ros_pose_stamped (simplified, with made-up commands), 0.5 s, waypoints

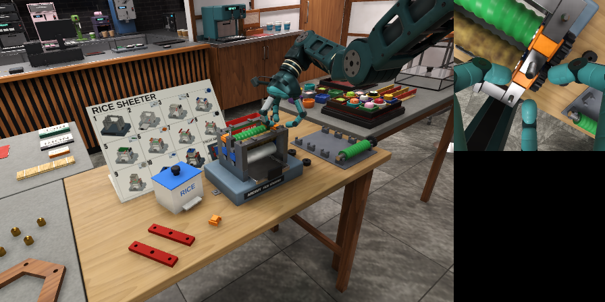R 468 -298 963, 8 14 -99, -49 -86 -16, 43, tips 0 -30 136, 27 15 136, -26 15 136. Base. Camera 231 445 1311, 43 -76 -48, -89 -46 -7
pose: {position: {x: 0.4680, y: -0.2983, z: 0.9631}, orientation: {x: -0.963, y: 0.257, z: -0.022, w: 0.079}}
gripper: {position: 0.0433}
thumb: {thumb_x: 0.0000, thumb_y: -0.0297, thumb_z: 0.1363}
index: {index_x: 0.0265, index_y: 0.0153, index_z: 0.1365}
middle: {middle_x: -0.0256, middle_y: 0.0148, middle_z: 0.1364}
base: {forward: 0.0000, left: 0.0000, turn_left: 0.000}

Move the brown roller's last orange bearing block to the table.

pose: {position: {x: 0.4680, y: -0.2986, z: 0.9532}, orientation: {x: -0.963, y: 0.258, z: -0.022, w: 0.078}}
gripper: {position: 0.0421}
thumb: {thumb_x: 0.0000, thumb_y: -0.0291, thumb_z: 0.1363}
index: {index_x: 0.0252, index_y: 0.0147, index_z: 0.1363}
middle: {middle_x: -0.0251, middle_y: 0.0144, middle_z: 0.1363}
base: {forward: 0.0002, left: 0.0000, turn_left: 0.000}
